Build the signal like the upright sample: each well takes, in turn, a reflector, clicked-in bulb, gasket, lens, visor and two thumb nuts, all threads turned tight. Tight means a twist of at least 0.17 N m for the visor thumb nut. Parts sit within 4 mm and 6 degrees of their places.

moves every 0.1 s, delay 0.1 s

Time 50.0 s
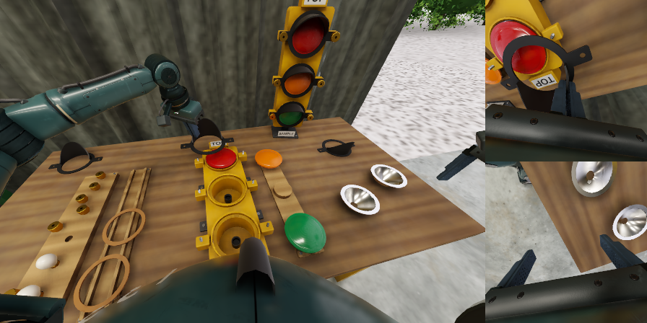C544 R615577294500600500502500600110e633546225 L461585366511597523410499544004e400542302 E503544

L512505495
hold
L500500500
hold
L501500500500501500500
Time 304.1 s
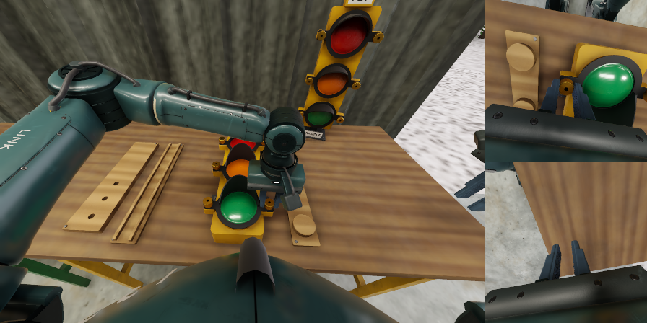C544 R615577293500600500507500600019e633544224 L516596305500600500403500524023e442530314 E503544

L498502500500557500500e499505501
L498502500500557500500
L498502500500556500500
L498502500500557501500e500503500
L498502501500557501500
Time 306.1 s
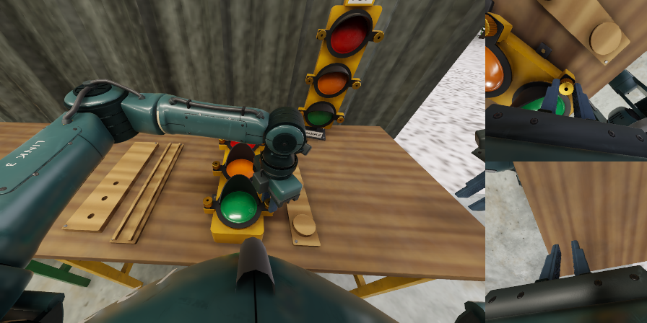C544 R615576293500600500507500600019e633544224 L516596305500600500531501405023e441537314 E503544

hold
hold
hold
L499502501500500500510
L499502501500496500507
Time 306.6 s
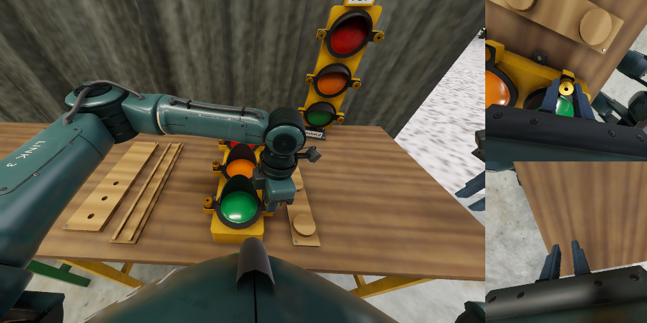C544 R615576293500600500507500600019e633543224 L516596305500600501511501401024e441538314 E503544

L500501500500476500500
L500500500500456500500
L500500500500446500500e499497500
L500500500500445500500
L500500500500444500500
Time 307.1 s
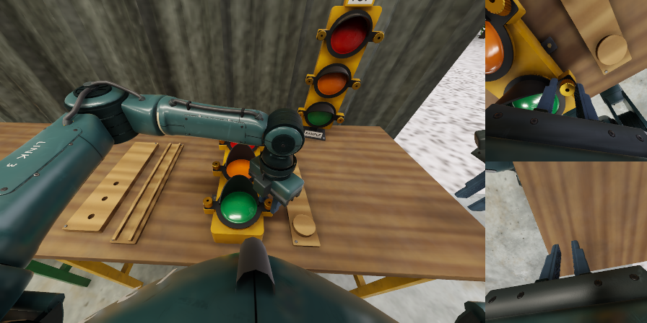C544 R615577293500600500507500600019e633544224 L516597305500600500569500428030e441538314 E503544

L499500498500444501500
L498500496500444501500e500497500
L498500496500443501500e499496500
L499501499500444500500e499497500
Re500502500 L498501498499444501500
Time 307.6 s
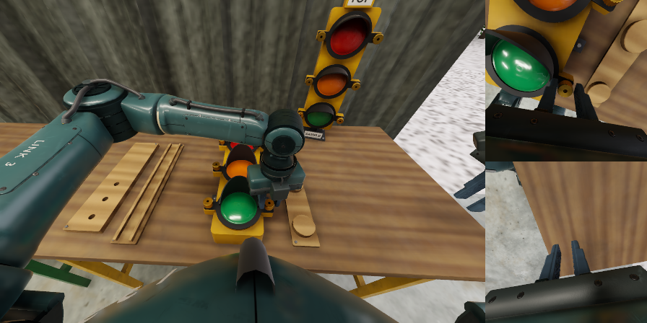C544 R615577293500600500507500600019e633544224 L517597305501600501597499524029e441537314 E503544

L498501497499443501500e501495499
L499500499500444500500
L500499500500444500500
L500500500500444500500
L500500500500443500500
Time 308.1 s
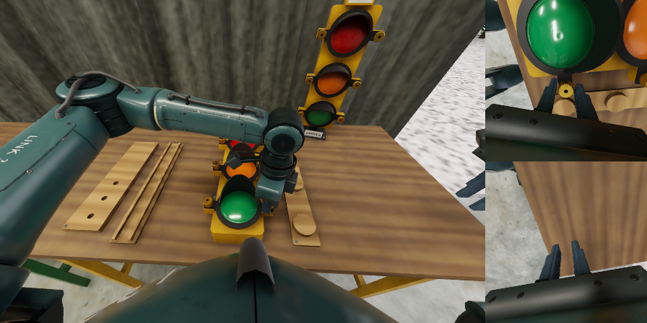C544 R615576293500600500507500600019e633543224 L516596305500600500528500596030e441534314 E503544

L501500500500444500500
L501500500500444500500e500495500
L500500500500444501500
L499500500500444501500
L500500500500445500500e500495499
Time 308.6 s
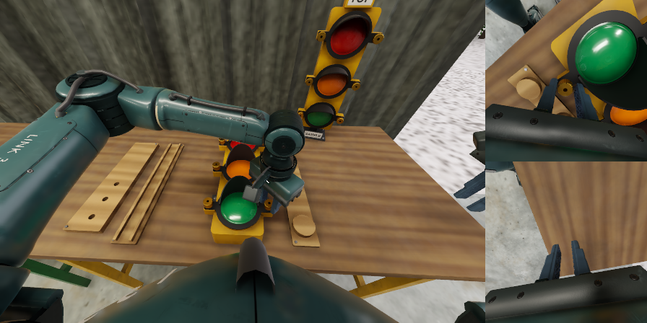C544 R615577293500600500507500600019e633544224 L516597305499600500431499572030e442533314 E503544

L499500499500444500500
L498500496499444501500
L498500497499444501500e501493499
L499501500500447500500
L498501498500467500500
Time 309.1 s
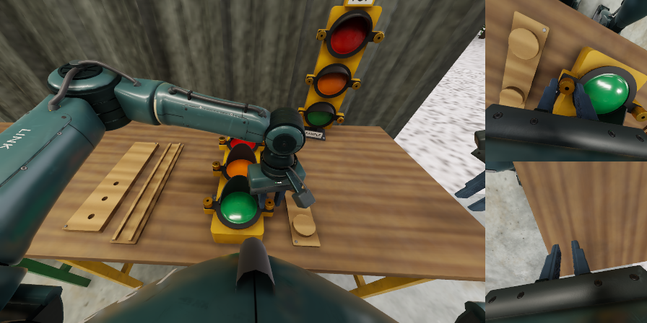C544 R615577293500600500507500600019e633544224 L517596305500600501403500478029e442530313 E503544

L498500497500487501471
L498500498499498501500
hold
hold
hold
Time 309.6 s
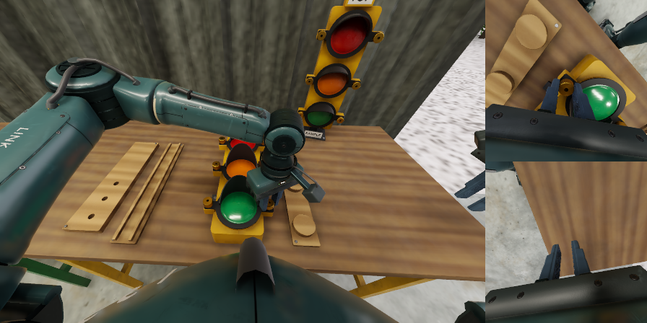C544 R615577293500600500507500600019e633544224 L516596305500600500409500458023e442529313 E503544

hold
L499500500500513500500
L499500500500535500500
L499500500500551500500
L499500500500556500500e498505501
L499500500499557500500
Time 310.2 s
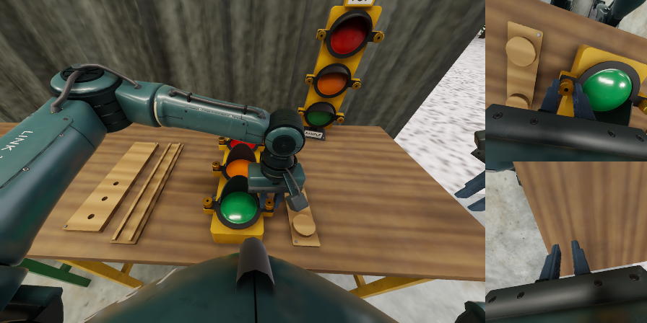C544 R615577293500600500507500600019e633544224 L516596305500600501401500511023e442531314 E503544

L499500500499557500500e500502500
L498500500500556500500
L498500500500557500500
L498500500500557500500
L498500500499557500500e500502500
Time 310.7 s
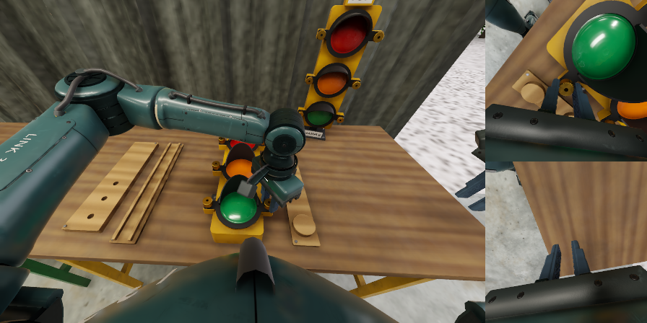C544 R615576293500600500507500600019e633543224 L516596305500600501459499591023e442533314 E503544

L498500501499557500500
L498500501499557500500
L498500501500558500500e497504501
L498499501500557500500
L498499501500556500500
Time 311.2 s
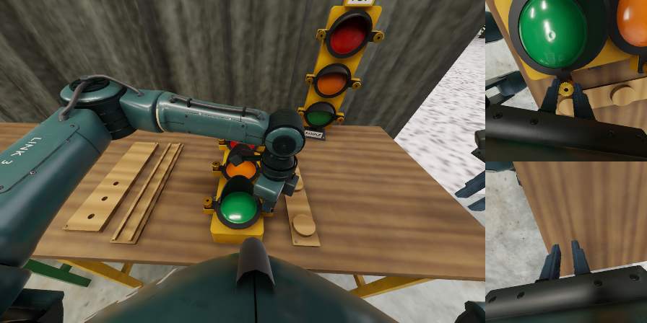C544 R615577293500600500507500600019e633544224 L516597304500600500559500581023e441536314 E503544

L498499501500557500500e498501500
L498499501500557500500
L498499501500557500500
L498499502500557500500e499501500
L499499502500557500500
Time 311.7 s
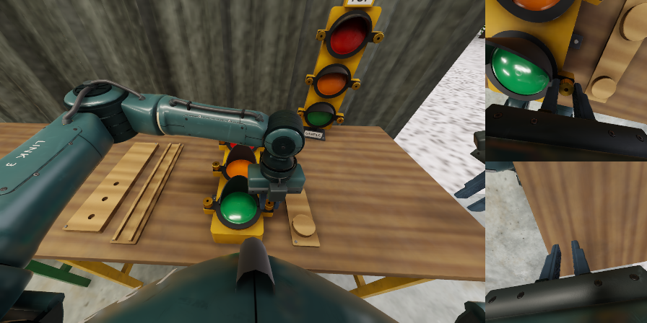C544 R615577293500600500507500600019e633544224 L516597304500600501599500490023e441537314 E503544

L499499502500557500500
L499499501499556500500
L499499501499557500500e499500500
L499499501500557500500
L499499501500544500500
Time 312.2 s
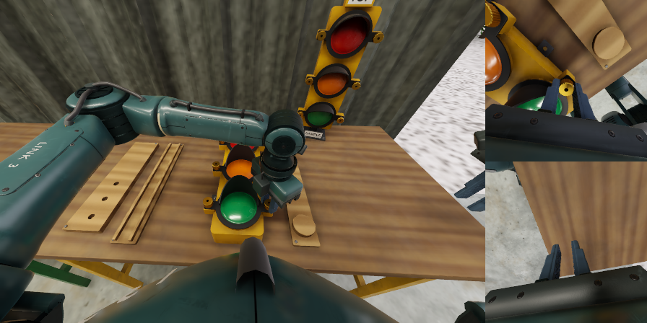C544 R615577293500600500507500600019e633543224 L516597304500600500541500409023e441538314 E503544

L499499501500523500500
hold
hold
L499499501500500500510
L499499501500495500507
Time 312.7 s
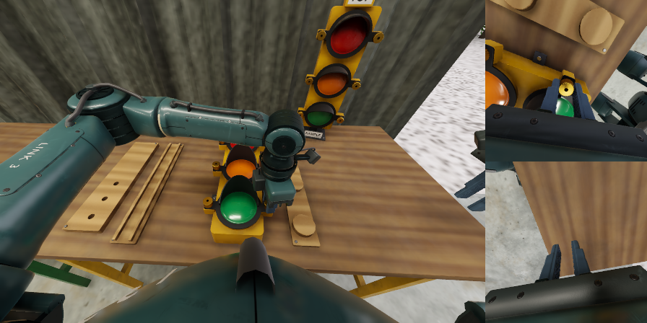C544 R615577293500600500507500600019e633544224 L516597305500600500512500401023e441539314 E503544

L499499501500476500500
L501500500500456500500e499497500
L501500500500446500500
L500500500500444500500
L500500500500444500500e499498500
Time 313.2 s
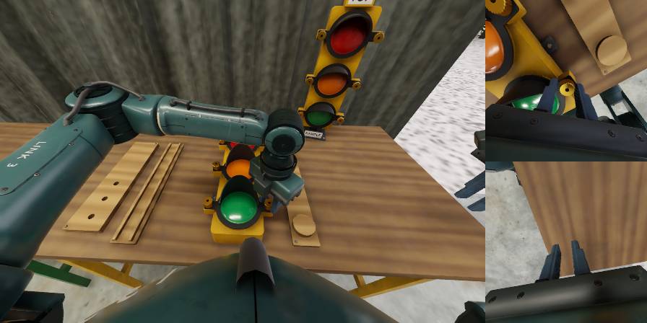C544 R615577293500600500507500600019e633544224 L516596305500600500570500428030e441538314 E503544

L499500499500444501500
L498501496500444501500
L498501496500444501500e499497500
L499500499499444500500e500494499
L499500497499444501500
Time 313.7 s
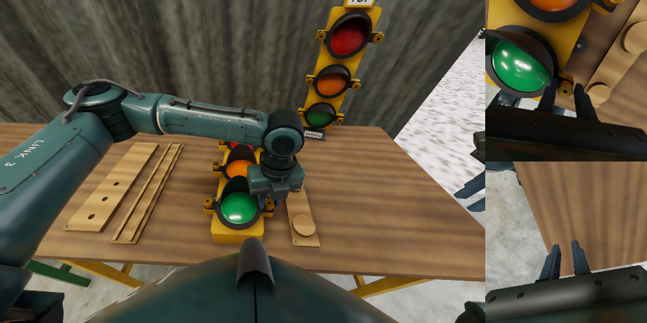C544 R615577293500600500507500600019e633543223 L517596306501600501597499524029e441537314 E503544

L498500497499444501500
L499500499500443500500
L499501500500443500500
L500500500500445501500
L500499500500444501500e501494500
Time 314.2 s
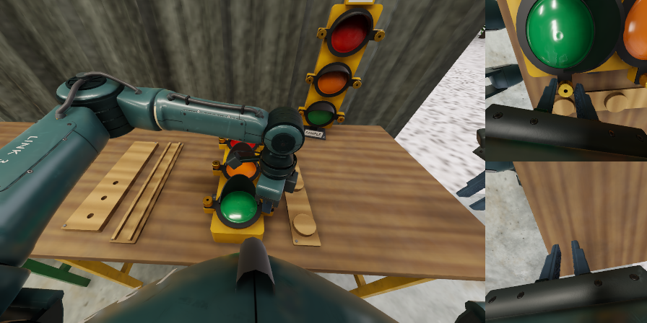C544 R615576293500600500507500600019e633543224 L516596305500600501527499596030e441534314 E503544

L500500500500444500500
L500500500500444500500
L500501500500444500500
L501500500500445500500e501493499
L500500500500444500500
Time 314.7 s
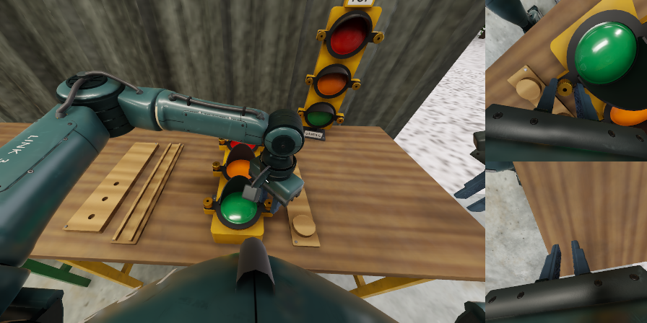C544 R615577293500600500507500600019e633544224 L516597305500600500430500572030e441534314 E503544

L499499499500444501500
L498500497500444501500
L498500497500444501500
L499500499500447500500e500494499
L498501498499467500500
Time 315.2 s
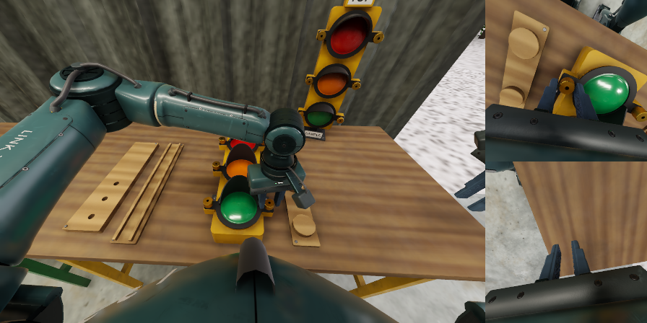C544 R615577293500600500507500600019e633544224 L517596305500600501403501477029e442531313 E503544

L498501497499488501471
hold
hold
hold
L499500499499512500500
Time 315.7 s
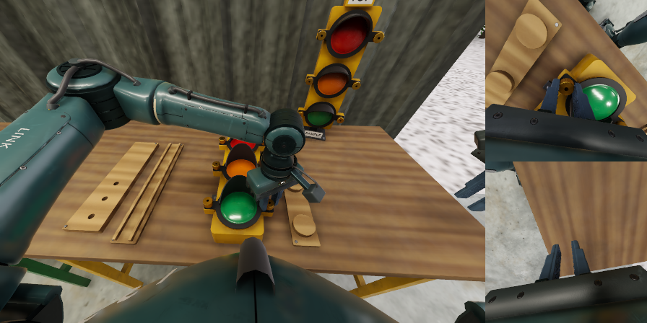C544 R615577293500600500507500600019e633544224 L516596305500600501409500458023e442530313 E503544

L499500499499535500500
L499500499499551500500e498505501
L499500499499556500500
L499500499499557500500
L498500499499557500500e500502500
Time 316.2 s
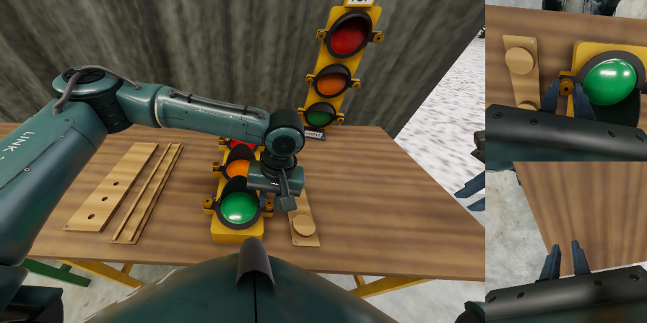C544 R615577293500600500507500600019e633544224 L516597305500600501405500531023e442532314 E503544

L498500499499557500500
L498500500499557500500
L498499500499556500500
L497499500500557500500e499502500
L497499500500557500500
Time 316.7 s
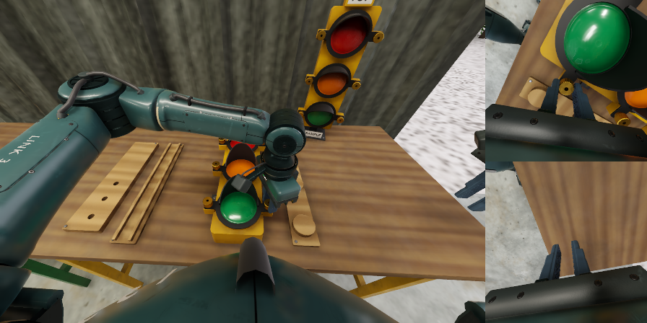C544 R615577293500600500507500600019e633544224 L517596305500600500479500598023e442534314 E503544

L497499501500557500500
L497499501500556500500e500502500
L497499501500556501500
L497499502500557501500
L497499502500557500500e500501500
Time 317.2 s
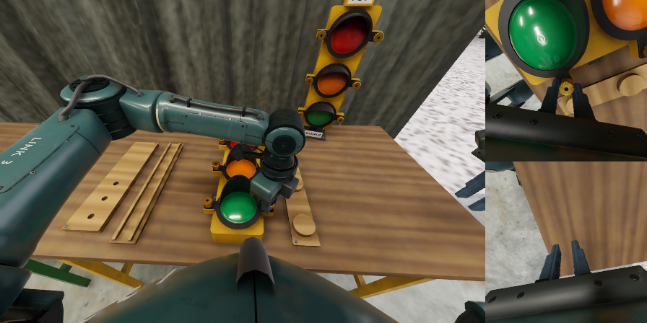C544 R615577293500600500507500600019e633543224 L516596304500600500574499567023e441535314 E503544

L498499502500556500500
L498499502500556500500
L498499502500557500500
L499499502500557500500e500501500
L499499502500557500500
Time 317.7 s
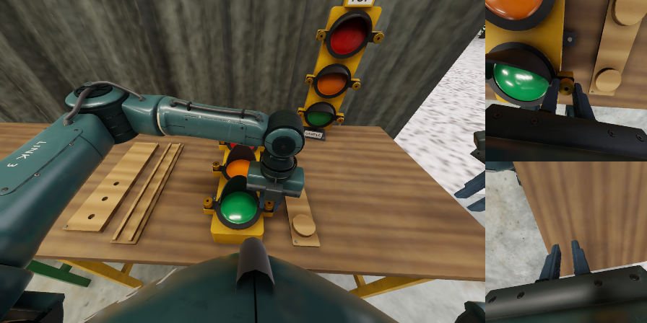C544 R615577293500600500507500600019e633544224 L516597304500600500595500469023e441538314 E503544

L499499502500557500500
L499499502500556500500e499500500
L500499502500557500500
L500499502500544500500
L500499501500521500500
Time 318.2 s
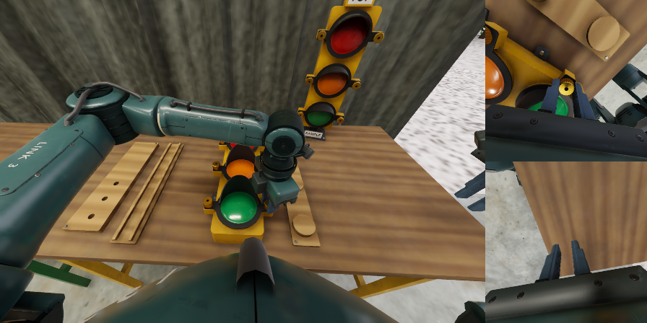C544 R615577293500600500507500600019e633544224 L516597305500600501522501402023e441538314 E503544

L500499501500505500500
hold
hold
L500499501500500500510
L500499501500495500507
L500499500500476500500
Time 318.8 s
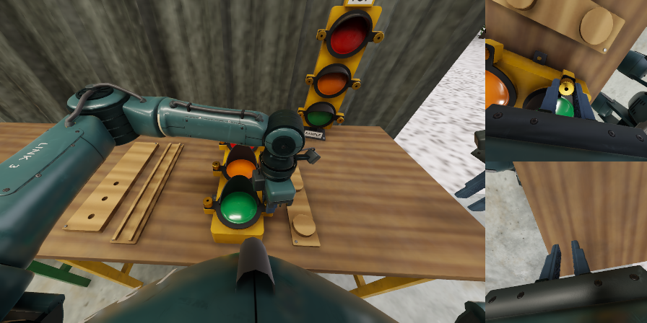C544 R615577293500600500507500600019e633544224 L516596305500600501512501401027e441539314 E503544

L500500500500455500500e499498500
L500500500500446500500
L500500500500445500500e499497500
L500500500500444500500
L499501499500444501500
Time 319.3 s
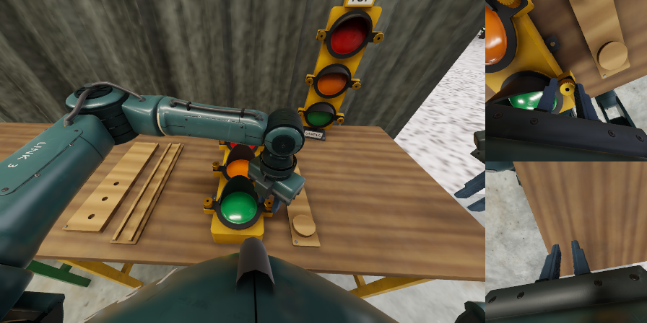C544 R615577293500600500507500600019e633544224 L516596305500600501577500436030e441538314 E503544

L498501496499443501500e500498500
L498501496499444501500e499496500
Re500503501 L499500499500444501500e500495500
L498501497499445501500
L498501494499443500500
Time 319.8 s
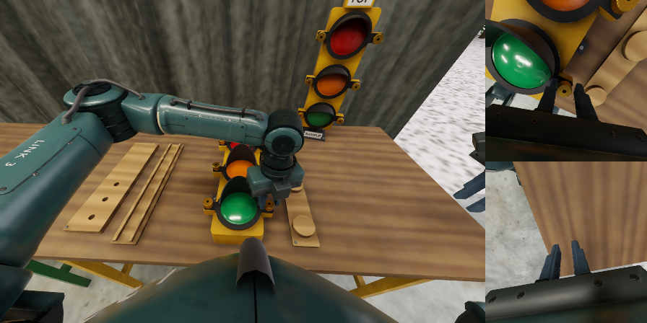C544 R615578293500600500507500600019e633544223 L516597306500600501594499534029e441536314 E503544

L500501493499441500500
L501501499499442501500e500497500
L500500501499443500500
L500499500500443500500
L500500500500444500500e502494499
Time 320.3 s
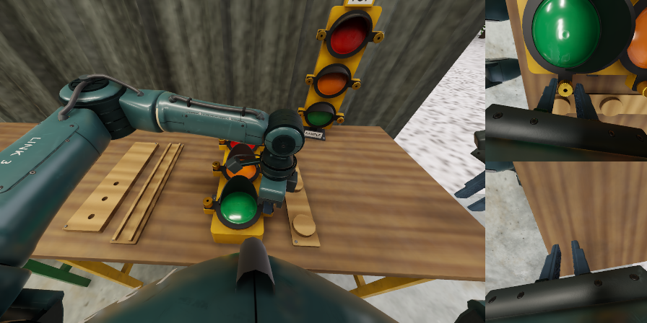C544 R615577293500600500507500600019e633544224 L516597305500600500517500599030e441535314 E503544

L500500500500444501500
L500500500500444500500
L500500500500444500500
L500500500500444500500
L499500499500444501500
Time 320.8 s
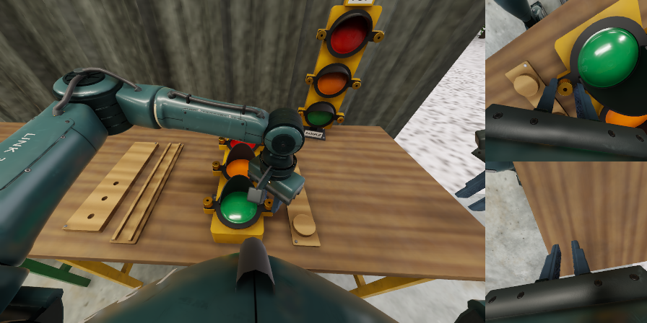C544 R615576293500600500507500600019e633544224 L516596305500600500423500564030e441533314 E503544

L498500496500445501500e502492499
L498500497499444501500
L499500499500447500500
L498501498499467501500
L498500497499488501471
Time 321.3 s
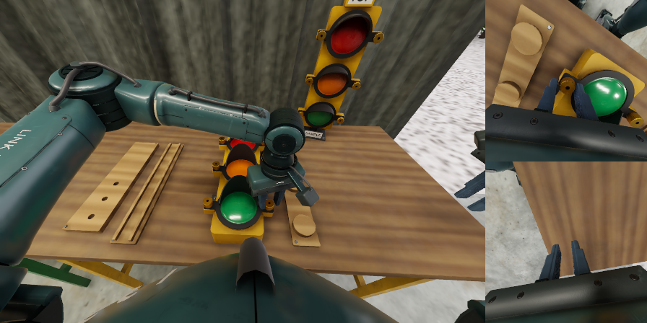C544 R615577293500600500507500600019e633544224 L516596305500600501405501468029e442530313 E503544

hold
hold
L500500497499500500500
L500500497499512500500
L500500497499534500500
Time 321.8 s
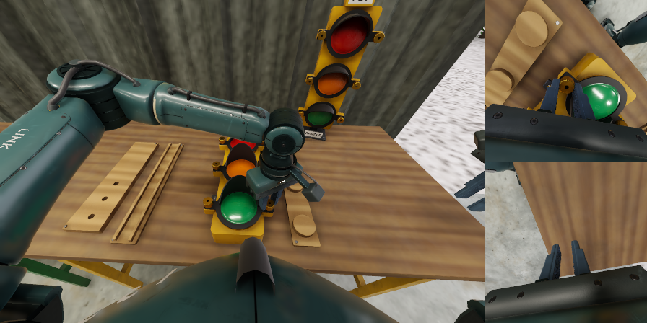C544 R615577293500600500507500600019e633544224 L516596305500600501409500457024e442530313 E503544

L500500497499550500500e499505501
L500500497499555500500
L499500496499556500500e500502500
L498500497499556500500
L497500497499557501500
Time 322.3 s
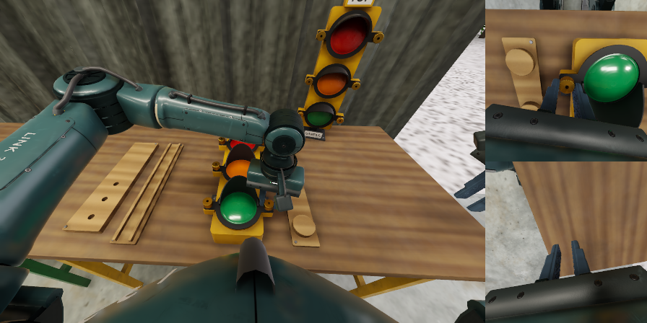C544 R615577293500600500507500600019e633544224 L517596305500600501407500537024e442532313 E503544

L496500497499556501500
L496500498499555501500e500502500
L495500498499556502500
L495500499500556502500
L495500500500556501500
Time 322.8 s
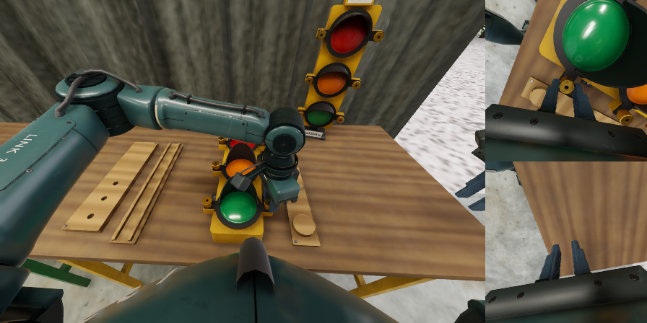C544 R615576293500600500507500600019e633544224 L517596305501600501483500599023e441534314 E503544

L495500501500555501500e500500500
L495500502500555501500
L495500502501555501500
L495500503501555501500
L496500504501556501500e500501500
